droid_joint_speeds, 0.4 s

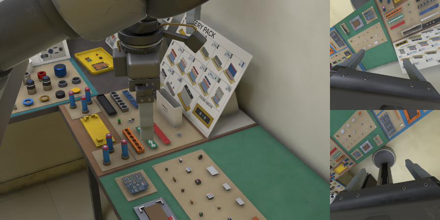R joints 120 18 -95 131 -74 24 -154, 372 -107 457, 0 0 -100, 0 -100 0, 110. L joints 122 43 -126 97 -72 26 124, 529 359 419, -3 -8 -100, 29 95 -9, 110. Torso joints 920. Base. Camera 350 -723 868, 8 83 -55, 99 -10 -1

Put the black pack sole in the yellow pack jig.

[0.01, 0.00, 0.00, 0.00, 0.00, 0.01, 0.00, 0.00, -0.68, 0.53, 0.24, 0.16, 0.21, -0.53, -1.09, 0.00, -0.003, 0.000, 0.000, 0.000]
